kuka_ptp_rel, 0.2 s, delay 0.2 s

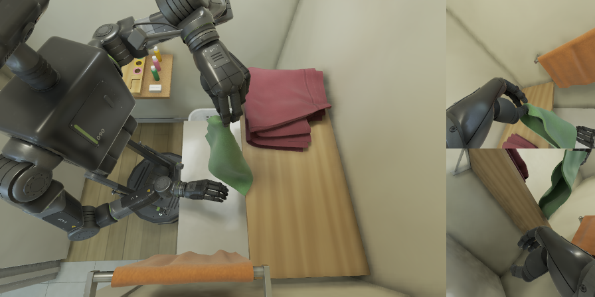R joints 0 17 -43 103 -94 -35 90, 456 -47 172, 89 4 -45, 43 25 87, 45, tips 15 17 124, 21 77 125, 4 77 125, -13 77 122, -28 79 110. L joints 104 34 -57 109 77 -79 40, 434 27 613, 30 -23 -93, -73 57 -38, 0, tips 17 -42 123, 25 -57 126, 6 -53 124, -10 -43 56, -22 -42 51. Torso joints 384. Base. Camera 490 -196 987, -10 38 -92, 95 31 3

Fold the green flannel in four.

R: PTP_REL {A1 -0.05, A2 0.34, A3 0.02, A4 -0.02, A5 -0.20, A6 -0.06, A7 0.50}
R: GRIP(44.8)
L: PTP_REL {A1 -0.41, A2 2.51, A3 1.12, A4 3.42, A5 0.63, A6 -0.20, A7 1.21}
L: SET_index({index_x -0.3, index_y 1.1, index_z -0.6})
